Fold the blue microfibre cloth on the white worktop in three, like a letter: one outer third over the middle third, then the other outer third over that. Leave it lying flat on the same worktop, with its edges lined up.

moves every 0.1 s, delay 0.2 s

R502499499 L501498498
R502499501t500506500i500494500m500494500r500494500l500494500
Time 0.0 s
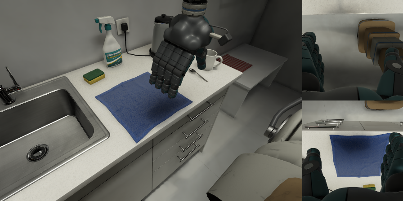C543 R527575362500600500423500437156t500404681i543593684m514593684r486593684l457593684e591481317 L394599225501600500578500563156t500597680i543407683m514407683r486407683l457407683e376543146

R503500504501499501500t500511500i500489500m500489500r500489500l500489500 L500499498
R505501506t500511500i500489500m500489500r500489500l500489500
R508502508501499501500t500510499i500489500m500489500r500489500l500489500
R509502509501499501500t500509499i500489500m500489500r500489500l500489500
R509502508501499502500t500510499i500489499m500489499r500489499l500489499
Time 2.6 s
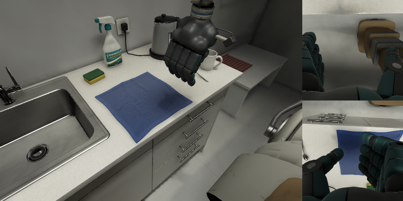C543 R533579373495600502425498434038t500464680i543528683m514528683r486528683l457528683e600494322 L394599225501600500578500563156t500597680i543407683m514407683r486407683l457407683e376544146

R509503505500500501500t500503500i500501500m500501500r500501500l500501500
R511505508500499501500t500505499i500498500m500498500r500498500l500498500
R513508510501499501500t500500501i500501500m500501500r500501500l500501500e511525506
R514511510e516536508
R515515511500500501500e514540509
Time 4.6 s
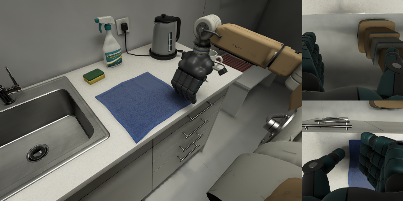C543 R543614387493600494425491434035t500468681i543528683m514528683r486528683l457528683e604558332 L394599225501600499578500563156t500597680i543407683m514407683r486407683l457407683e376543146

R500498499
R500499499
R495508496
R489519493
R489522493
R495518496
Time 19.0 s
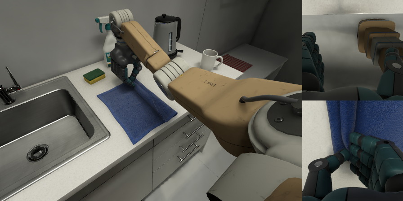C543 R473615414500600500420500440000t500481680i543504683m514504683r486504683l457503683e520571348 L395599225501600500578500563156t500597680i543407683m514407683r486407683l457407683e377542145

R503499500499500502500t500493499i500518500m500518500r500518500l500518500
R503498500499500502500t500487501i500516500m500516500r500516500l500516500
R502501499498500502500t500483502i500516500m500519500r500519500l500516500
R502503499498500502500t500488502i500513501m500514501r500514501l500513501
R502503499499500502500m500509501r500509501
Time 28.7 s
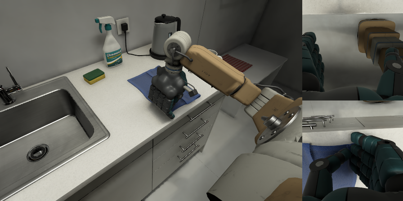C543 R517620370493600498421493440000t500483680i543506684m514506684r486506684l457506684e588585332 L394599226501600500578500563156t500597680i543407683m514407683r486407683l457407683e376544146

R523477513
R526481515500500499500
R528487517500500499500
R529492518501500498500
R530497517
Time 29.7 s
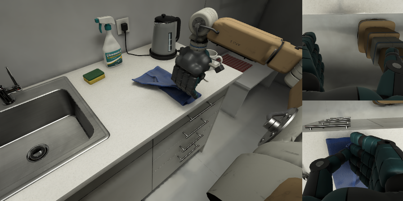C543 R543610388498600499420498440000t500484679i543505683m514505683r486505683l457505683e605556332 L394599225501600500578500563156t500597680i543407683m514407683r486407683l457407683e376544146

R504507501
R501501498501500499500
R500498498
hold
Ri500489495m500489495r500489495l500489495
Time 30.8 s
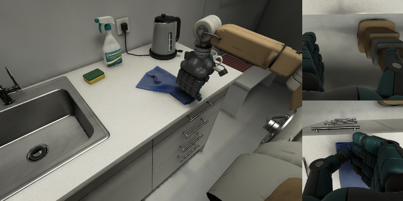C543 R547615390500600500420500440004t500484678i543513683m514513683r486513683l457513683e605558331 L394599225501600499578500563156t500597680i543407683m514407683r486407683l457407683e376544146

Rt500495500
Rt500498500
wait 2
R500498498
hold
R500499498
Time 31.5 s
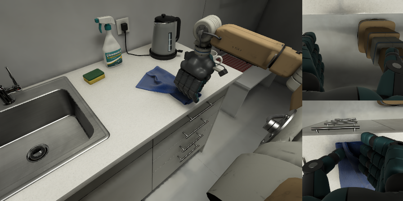C543 R547615390500600500420500440035t500468680i543529683m514529683r486529683l457529683e605558331 L394599225501600499578500563156t500597680i543407683m514407683r486407683l457407683e376544146

R500501498
R500502498
R501502499
R505501502
R511499506
R516498510
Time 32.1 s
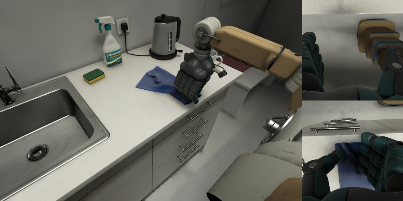C543 R547617390500600500420500440035t500468680i543529683m514529683r486529683l457529683e605560331 L394599225501600499578500563156t500597680i543407683m514407683r486407683l457407683e376544146

R519497512
R519497512
R517495511
R510486507501498500500
R500476504501495501500
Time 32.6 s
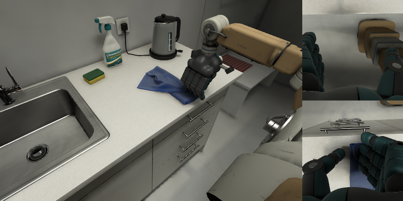C543 R556616397500600499420499440035t500468680i543529683m514529683r486529683l457529683e606556331 L394599225501600499578500563156t500597680i543407683m514407683r486407683l457407683e376544146

R483469504501492502500
R468468506501489502500
R457476506501488502500
R451485506501489502500
R448492506500489502500
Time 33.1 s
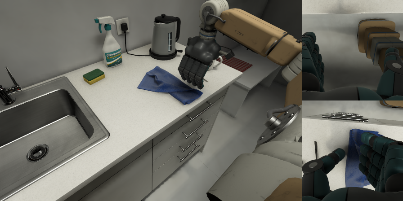C543 R546602402496600501431498428035t500468680i543529683m514529683r486529683l457529683e598557338 L394599225500600500578500563156t500597680i543407683m514407683r486407683l457407683e376544146

R448495506501488503500
R448499505502488505500
R449501504503489506500
R450504504503489505500
R450507505503488504500
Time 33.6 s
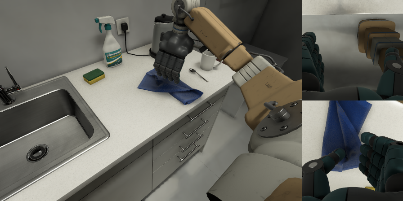C543 R518601406489599501449495414035t500468680i543529683m514529683r486529683l457529683e573570346 L395599225500600499578500563156t500597680i543407683m514407683r486407683l457407683e376543146

R451512506502488503500
R453515506501489502500
R463515504500491500500
R475514502500493498500
R489508500
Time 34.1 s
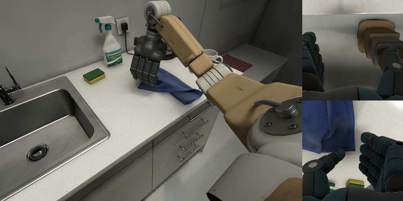C543 R494607409484599500467495406035t500468680i543529683m514529683r486529683l457529683e553576348 L395599225500600499578500563156t500597680i543407683m514407683r486407683l457407683e377543146

hold
R502498499500500500500
hold
hold
hold
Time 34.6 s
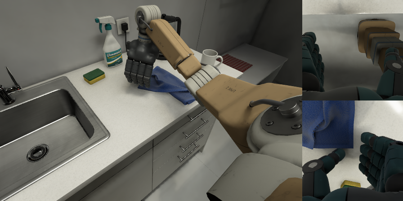C543 R489610410487599499471495404035t500468680i543529683m514529683r486529683l457529683e543577348 L395599225501600499578500563156t500597680i543407683m514407683r486407683l457407683e377543145

hold
R502499499
R503499500
hold
hold
hold
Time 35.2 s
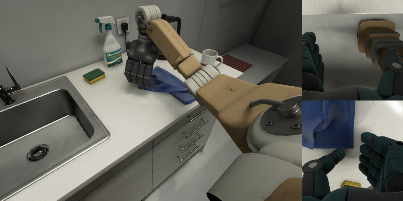C543 R489611410487599499471495404035t500468680i543529683m514529683r486529683l457529683e544577348 L395599225501600499578500563156t500597680i543407683m514407683r486407683l457407683e377543146

R502512503499499496500
R504525506498498492500
R503526504497498492500
R501518501498499493500
R501509499
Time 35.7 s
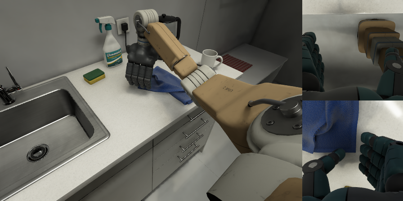C543 R490618412494600496473494404035t500468680i543529683m514529683r486529683l457529683e537577348 L395599225501600500578500563156t500597680i543407683m514407683r486407683l457407683e377543146

R501505498
hold
Rt500499501
Rt500501501i500498500m500498500r500498500l500498500
R501503498t500503501i500496500m500496500r500496500l500496500
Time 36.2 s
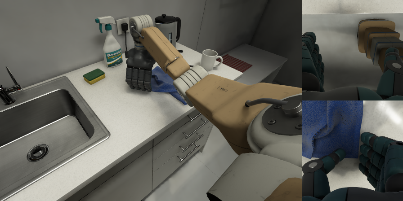C543 R490620413499600496473496404034t500469680i543529683m514529683r486529683l457529683e535577348 L395599225501600500578500563156t500597680i543407683m514407683r486407683l457407683e377543146

R502502499
R502502500t500504500i500496500m500496500r500496500l500496500
R502502500t500504500i500496500m500496500r500496500l500496500
R502502500t500504500i500496500m500496500r500496500l500496500
R502502500t500504500i500496500m500496500r500496500l500496500
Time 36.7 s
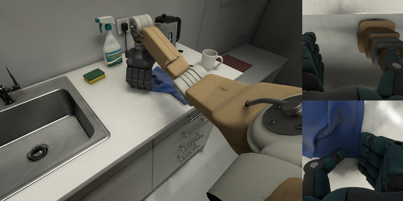C543 R490620413499600496473496404027t500472680i543525683m514525683r486525683l457525683e535577348 L395599225501600500578500563156t500597680i543407683m514407683r486407683l457407683e377543146

R502502500i500496500m500496500r500496500l500496500
R502502500t500503500i500496500m500496500r500496500l500496500
R502501500t500503500i500496500m500496500r500496500l500496500
R502501501t500503501i500496500m500496500r500496500l500496500
R502501501t500503501i500496500m500496500r500496500l500496500
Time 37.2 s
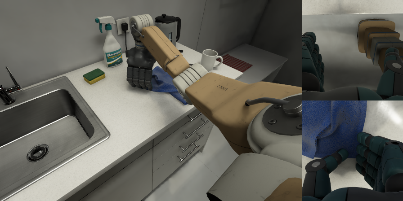C543 R491620414499600496473496404017t500476680i543519683m514519683r486519683l457519683e534576349 L395599225501600500578500563156t500597680i543407683m514407683r486407683l457407683e377543146

R502501501t500503501i500496500m500496500r500496500l500496500
R502501501t500503500i500496500m500496500r500496500l500496500
R502502501t500503500i500496500m500496500r500496500l500496500
Rt500503500i500496500m500496500r500496500l500496500
R502500500t500503501i500496500m500496500r500496500l500496500
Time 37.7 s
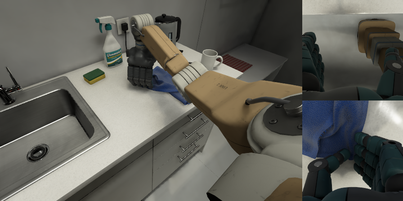C543 R491620416499600495473495404006t500481679i543513683m514513683r486513683l457513683e534574349 L395599225501600500578500563156t500597680i543407683m514407683r486407683l457407683e377543146

R504492501501504501500i500496500m500496500r500496500l500496500
R507483504503509501500t500503501i500496500m500496500r500496500l500496500
R514477511505513502500t500504500i500496500m500496500r500496500l500496500
R518475517506515502500t500505500i500495500m500495500r500495500l500495500
R520479522506516502500t500506500
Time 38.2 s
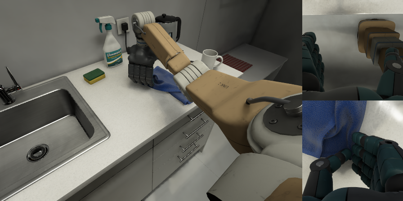C543 R493617417498600498467497406000t500484680i543509683m514509683r486509683l457509683e536574350 L395599225501600499578500563156t500597680i543407683m514407683r486407683l457407683e377543145

R520485526506516502500t500511495i500496498m500496498r500496498l500496498
R520493529506516502500t500522490i500491496m500491496r500491496l500491496
R517497531506517502500t500531483i500486493m500486493r500486493l500486493
R512502531506517502500t500530484i500486494m500486494r500486494
R507506531507516502500l500487494
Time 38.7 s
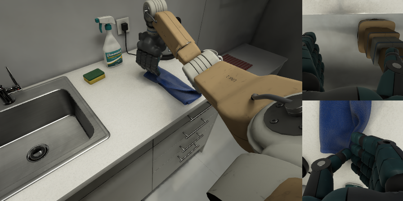C543 R503609433495599510437505422000t500485681i543507684m514507684r486507684l457507684e541565353 L395599225501600500578500563156t500597680i543407683m514407683r486407683l457407683e377543145

R501508525506513501500
R497507517505509501500
R497503507504505500500
R499500500
hold
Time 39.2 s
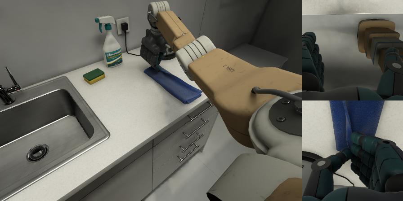C543 R505612447495598520420508441000t500486681i543506684m514506684r486506684l457506684e534558355 L395599225501600500578500563156t500597680i543407683m514407683r486407683l457407683e377543145

hold
hold
hold
R500499496
R500498495
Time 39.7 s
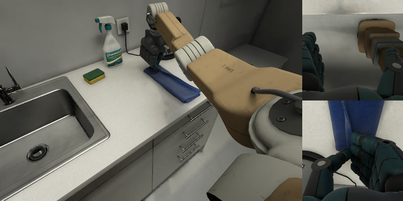C543 R505613447496598521420509441000t500486681i543506684m514506684r486506684l457506684e534558355 L395599225501600499578500563156t500597680i543407683m514407683r486407683l457407683e377543145

R500498496
hold
hold
hold
hold
Rt500527486i500489495m500489495r500489495l500489495
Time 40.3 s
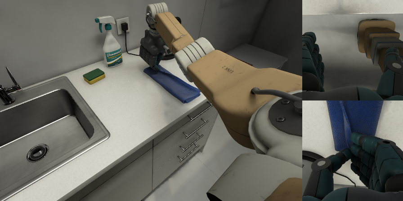C543 R504613447496598521420509441000t500486681i543506684m514506684r486506684l457506684e535559355 L395599225501600499578500563156t500597680i543407683m514407683r486407683l457407683e377543145

Rt500513492i500500497m500500497r500500497l500500497
R500498497499500500500t500493498i500513499m500513499r500513499l500513499
Rt500483500i500516499m500516499r500516499l500516499
R500499497t500479501i500516500m500518500r500518500l500516500
R501500496500500499500t500483502i500514501m500515501r500515501l500514501
Rt500491501m500509501r500509501
R502499498
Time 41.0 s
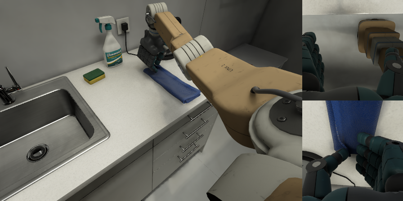C543 R504613447496598520420509441027t500471680i543524683m514524683r486524683l457524683e533558355 L395599225501600499578500563156t500597680i543407683m514407683r486407683l457407683e377543145

R507499501501500501500t500499500
R512497505502500501500
R517496508504500500500
R518496510505500500500
R520496510505500500500
